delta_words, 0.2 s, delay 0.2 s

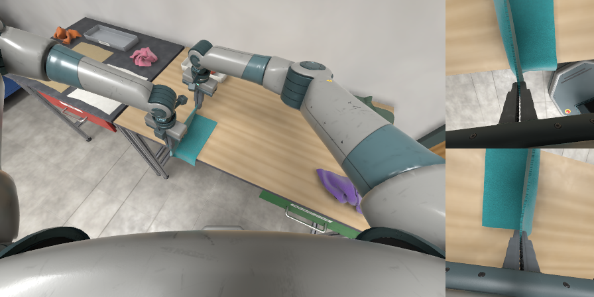R -109 615 578, -16 98 8, -89 -18 42, 3. L -206 614 369, -17 98 8, 89 18 -42, 4. Base. Head 0 60. Camera 1509, 0 87 50, 100 0 0

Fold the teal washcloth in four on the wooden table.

R right 21 down 26 near 9 tipaway 5 tipleft 11 close 3 L right 20 down 26 near 9 tipaway 5 tipleft 11 open 2 B500500500
